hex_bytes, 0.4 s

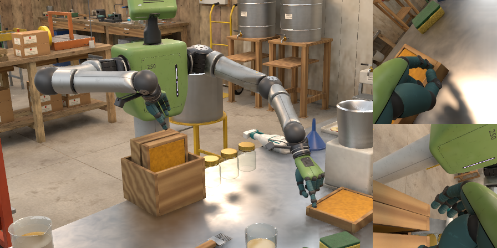R -101 499 1648, 37 90 22, -25 -13 96, 60, tips 15 9 124, 21 84 126, 4 84 126, -13 84 121, -27 87 109. L 365 748 1538, 2 100 -7, -28 8 96, 0, tips 33 -78 94, 23 -115 119, 5 -40 64, -10 -38 59, -22 -37 55. Camera 1626, -1 30 96, 100 4 0

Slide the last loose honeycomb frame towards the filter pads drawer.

71766B81F84C7BDA945F3800800800800800800800800800800800800800800800B2F8E47FB80481DA6CFFF800800800833826818800800800800800800800800800
